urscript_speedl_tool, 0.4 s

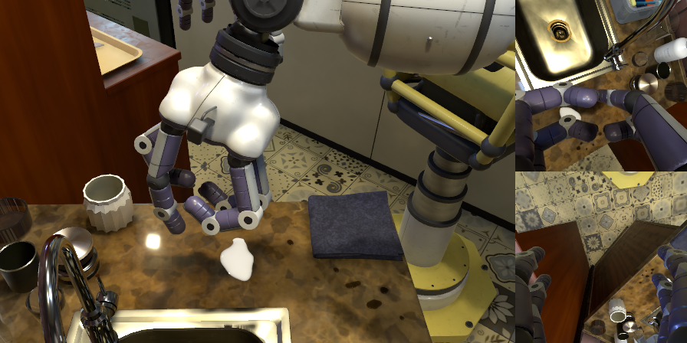R -59 437 908, 0 100 0, 64 0 -77, 202, tips 29 -117 235, 29 116 235, -29 116 235, -29 -116 235. L -112 512 465, -38 88 -27, -90 -28 34, 0, tips 0 0 235, 29 -18 173, -29 -18 173, -29 18 173. Camera 1505, 0 67 75, 100 0 0

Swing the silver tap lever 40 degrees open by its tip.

speedl(in_tool([0.000, 0.000, 0.000, 0.00, 0.00, 0.00]), a=5) # right
rq_move(0) # right
set_thumb([0.000, 0.000, 0.000]) # right
set_index([0.000, 0.000, 0.000]) # right
set_middle([0.000, 0.000, 0.000]) # right
set_ring([0.000, 0.000, 0.000]) # right
speedl(in_tool([0.002, 0.188, 0.126, -0.11, 0.28, -0.35]), a=5) # left
rq_move(255) # left
set_thumb([0.000, 0.000, 0.000]) # left
set_index([0.000, 0.000, 0.000]) # left
set_middle([0.000, 0.000, 0.000]) # left
set_ring([0.000, 0.000, 0.000]) # left
